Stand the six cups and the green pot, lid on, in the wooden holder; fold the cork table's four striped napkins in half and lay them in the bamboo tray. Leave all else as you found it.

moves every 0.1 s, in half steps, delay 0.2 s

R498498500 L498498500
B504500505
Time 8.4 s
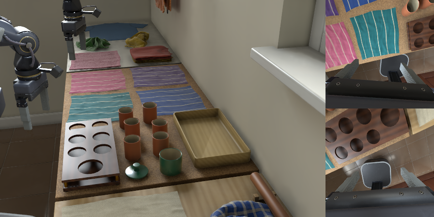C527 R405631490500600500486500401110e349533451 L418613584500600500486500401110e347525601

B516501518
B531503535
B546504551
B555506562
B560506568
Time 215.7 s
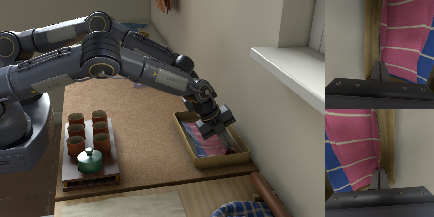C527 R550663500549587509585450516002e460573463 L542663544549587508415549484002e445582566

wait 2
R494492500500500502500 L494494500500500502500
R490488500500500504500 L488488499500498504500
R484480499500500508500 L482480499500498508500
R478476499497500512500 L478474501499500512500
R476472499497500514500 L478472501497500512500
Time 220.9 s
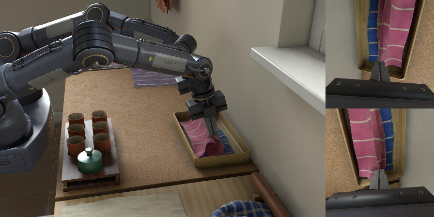C527 R536651498525597505595474517002e456566461 L529651543525597505405525483002e443576568

R510518502502500492500 L510516504502500492500
R508516504500500492500 L512516505502500492500
R508516504500500492500 L510518504502500492500
R510516504500500492500 L512518505500500492500
R510516502500500492500 L510516504500500492500
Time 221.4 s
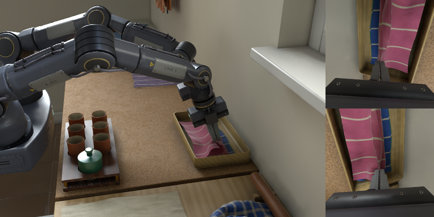C527 R539656499531595506593468517002e457568461 L533656543531595506407532483002e444578568

R510516502502500492500 L510516504502500492500
R508516504502500494500 L510516504502500494500
R508516502500500494500 L510518502500500494500
R506512502 L508514504
R504508502500500496500 L504510502500500496500
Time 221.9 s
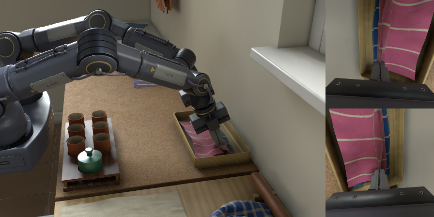C527 R542661499537593507591462516002e458571461 L536661544537593507409537483002e445581567

hold
hold
hold
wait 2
R498492500500500502500 L496492502500500502500
R496484500 L494484502
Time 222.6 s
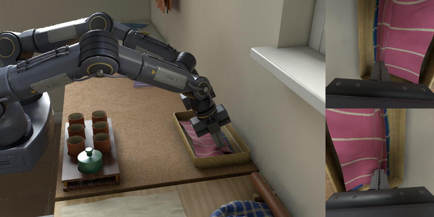C527 R543663499539592507590461517002e459572462 L537663544539592507410539483002e445583567

R494476500500500504500 L490476500500500504500
R492470500498500504500 L488470499500500504500
R492466500498500504500 L486466499498500506500
R490466501500500504500 L486466499
R488466499500500506500 L486466499500500506500
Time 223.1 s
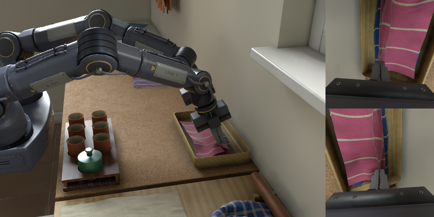C527 R542658499536593507591463517002e458570462 L536658544536593507409537483002e444581567

R488466497498500506500 L486468497500500506500
R488466497498500508500e498496496 L486466497498500508500
R486468499498500508500 L484468499498500508500
R486470497498500508500 L482470499500500508500
R486468499498500508500 L482468499500500508500
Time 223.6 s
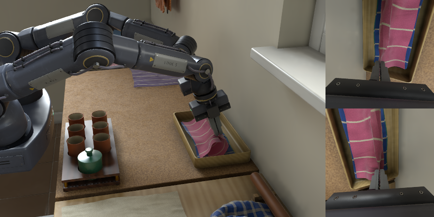C527 R540650499531595506593469517002e456567461 L533650543531595505407531483002e443577568

R486466499500500508500 L484466499498500508500
R486468499500500508500 L484468499498500508500
R486470497498500508500 L482470497498500508500
R486468497498500508500 L482468497500500508500
R484468499498500508500 L482468499500500508500
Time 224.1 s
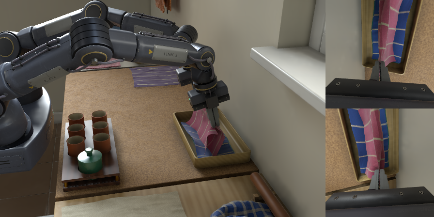C527 R537642498524597505595476517002e455564461 L530642543524597504405524483002e442574568

R482470499498500508500 L480470497498500508500
R478472499498500508500 L476472497498500508500
R474478497498500510500 L470478497498500510500
R468484494498500510500 L466484494498500510500
R466488494498500510500 L464490494498500510500
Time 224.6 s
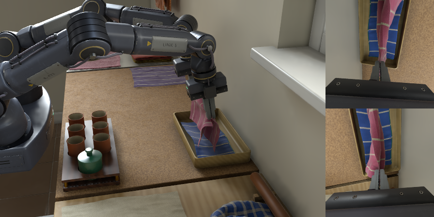C527 R533635498517599503597483518002e454561461 L525635542517599503403517482002e441571567

R462492492500500510500 L462494494500500510500
R464496494500500510500 L462496496500500510500e493492516
R470498495498500508500 L468498496498500508500e497494514
R478498499 L478498499e498496510
L486498499
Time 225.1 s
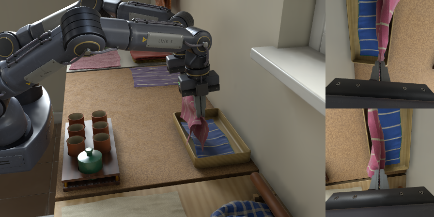C527 R525633496508600502598491518002e451558459 L516633540508600502402509482002e440567570

R494498500500500502500
hold
R498498500
hold
hold
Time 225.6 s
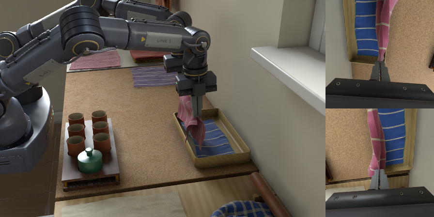C527 R522633496506600501598494518002e451557459 L514633540507600501402507482002e439565571

hold
hold
hold
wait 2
R498502502 L498502502
R500506502500502498500 L498508502
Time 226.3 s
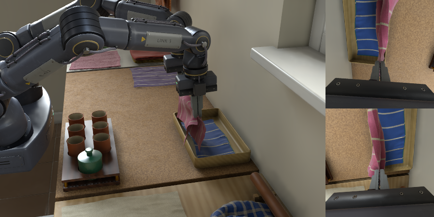C527 R523633496506600501598494518002e451557459 L514633540507600501402507482002e439565571

R500512502 L500514502
R502516500 L502516502
R504518502 L504518502
R506516502500500498500 L504518502
R510512504500500496500 L508516504500500498500
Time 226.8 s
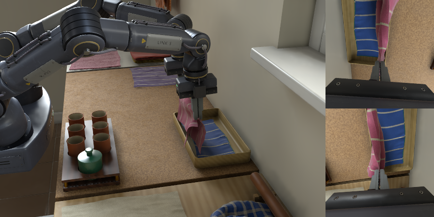C527 R523636496507600501598493517002e451558459 L515636540507600501402507482002e440567571

R512510503500500494500 L512512505500500494500
R516508505500500492500 L516508505502500492500
R518508505500500492500 L518508505502500492500
R518508505500500492500 L518508505502500494500
R516508505502500492500 L516510505500500494500
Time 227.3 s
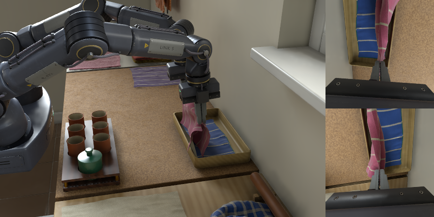C527 R526639496510599502598489517002e453560460 L518640541510600502402510482002e441569570

R514510505502500494500 L514510505500500492500
R514512503500500494500 L514510505500500492500
R512512503500500494500 L514512505500500494500
R512512505500500492500 L514514505502500494500
R512512503500500494500 L512514505502500494500
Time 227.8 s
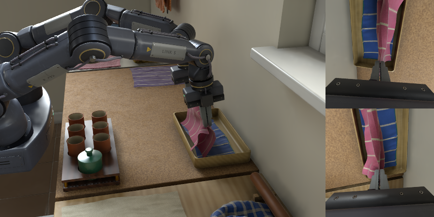C527 R531642497516599503597484517002e454563461 L523642541516599503403516482002e442572570

R512514503500500494500 L510512502502500494500
R510514502502500494500 L510514504500500494500
R510514504502500492500 L510516504500500492500
R510514504502500492500 L510516504500500492500
R508514502500500494500 L510514502500500494500
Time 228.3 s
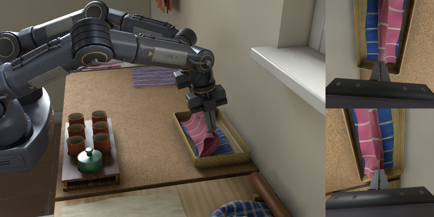C527 R535646498521598504596478517002e455565461 L527646542520598504404521482002e443575569

R508516502500500494500 L510516502502500494500
R510516502500500494500 L510516504502500494500
R510516502500500492500 L510516504502500492500
R510514502502500492500 L510514504500500492500
R508514502502500494500 L508514502500500494500
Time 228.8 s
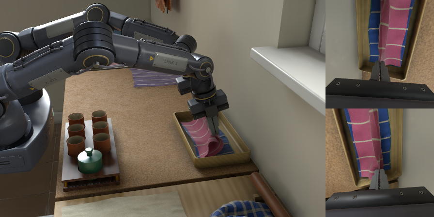C527 R538651498527596505595473517002e456567461 L530651543526596505405526483002e443577568

R508514502500500494500 L510514504500500494500
R508516502500500492500 L510516504502500492500
R508514504500500492500 L510516504502500492500
R510514502502500492500 L508516502502500492500
R510514502502500492500 L510516504500500492500
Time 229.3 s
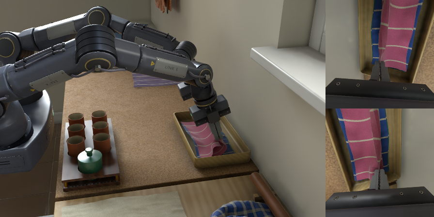C527 R541655499533594506593467517002e457569462 L533655543532595506407532483002e444579568

R508516502500500494500 L508514504500500494500
R506516504500500494500 L508514504500500496500
R508514504 L508514504500500494500
R508514502500500496500 L508516504
R506512500500500496500 L506514502502500496500
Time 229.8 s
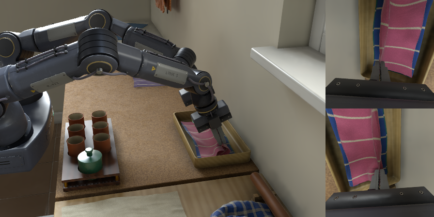C527 R544660500538592507591461516002e458571462 L536660544537593507409537483002e445582568

R504508500500500496500 L504508502
R500502500 L500502502
L498500502
R498498502
hold
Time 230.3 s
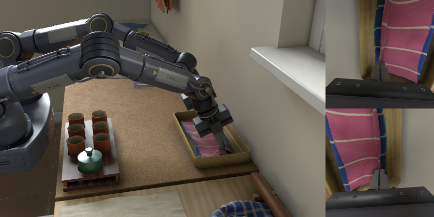C527 R545663500540591507590459516002e459573463 L538663544539592508410540484002e445584567

R498498500500500500520 L496498502500500500520
hold
hold
hold
L498498500
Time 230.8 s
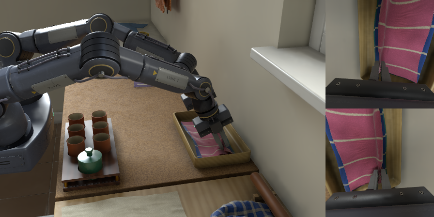C527 R545663500540591507590459516015e459573463 L538663544539592508410540484012e445584567

hold
hold
hold
R500496504500500498500 L500494502500500496500
R506492504500500496503 L504490502500500494503
R510488504502500494500 L508486504500500492500
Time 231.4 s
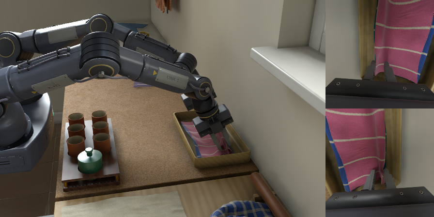C527 R545663500540591507590459516022e459573463 L538663544539592508410540484022e445585567

R512486505502500492504 L512484503500500492504
R512482505500500492500 L512480503500500492500
R508480504500500494503 L508478502500500492500
R504478502 L502478504
R500478502 L498478502
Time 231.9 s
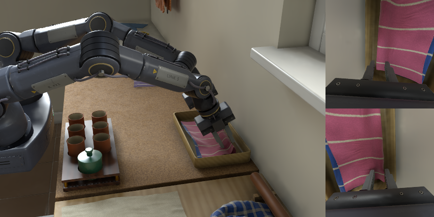C527 R548660501545589508588454516026e459572463 L541660545545589508412545484026e445583567

R498478502e500502492 L496478500
R496478502e500502490 L496478500500500502503
R496478498500500502500e500498498 L496478500
R498476500500500502503 L496478502
R498476502 L496476502
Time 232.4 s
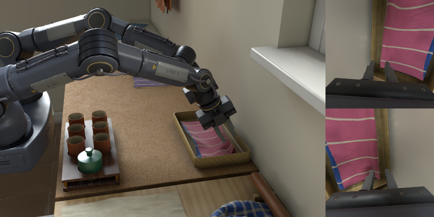C527 R549655501546588508587453516027e458571462 L542655545546588508413547484026e444580567

R496480502 L496478500
R498484502 L496482500
R498488500 L496486502
R498492500
L496496500500500502500
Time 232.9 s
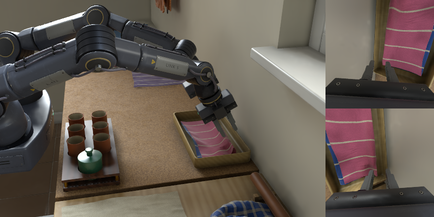C527 R549650501545589508588454516030e457569462 L541650545546589508413546484029e443577567

hold
hold
R496498502500500500497
R494500502
R492502502498500502500
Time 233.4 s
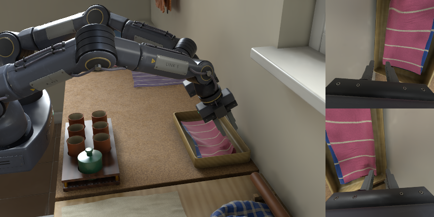C527 R549650501545589508588454516030e457568462 L541649545545589508412546484029e443577567

R492504500498500502497
R490506500
R490508500500500502497
R490506500
R490508501500498502497
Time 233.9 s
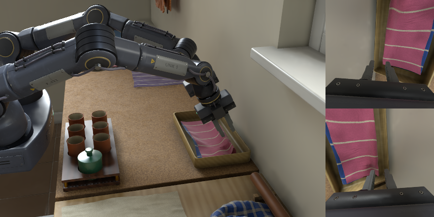C527 R547651501544590508588455516021e457568462 L541649545545589508412546484029e443577567

R488506499500500502500
R488508501500500502497
R488506501498500502500
R490508501498500502497
R490506501500500502500
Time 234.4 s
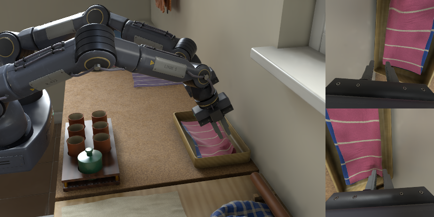C527 R545653501542590508589457516015e457568462 L541649545545589508412546484029e443577567

R490508500500500502497
R490508500
R492510502500500502497
R494508502
R496508502500500502506
